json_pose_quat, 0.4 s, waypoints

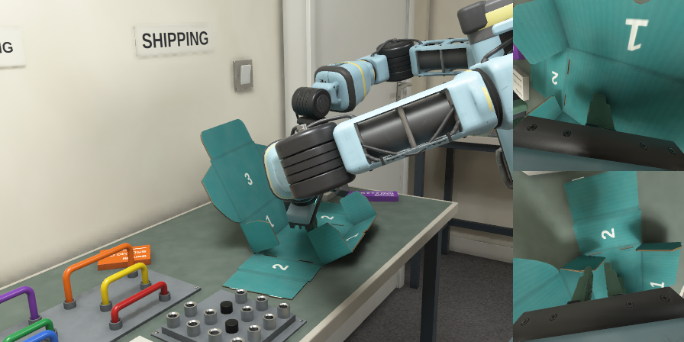R 509 -110 894, 3 1 -100, -100 -2 -3, 22. L 472 -23 817, 1 -51 -86, 0 86 -51, 0. Base. Camera 104 1054 1265, 41 -87 -26, -91 -42 -4
{"right": {"position": [0.509, -0.110, 0.894], "rotation": [0.013, -0.713, 0.701, -0.009], "gripper": 0.022}, "left": {"position": [0.472, -0.023, 0.817], "rotation": [0.004, 0.001, 0.965, -0.263], "gripper": 0.000}, "base": [0.000, 0.000, 0.000]}

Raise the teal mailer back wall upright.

{"right": {"position": [0.504, -0.113, 0.874], "rotation": [0.003, -0.713, 0.702, -0.002]}, "left": {"position": [0.467, -0.004, 0.852], "rotation": [0.003, -0.005, 0.972, -0.233]}}
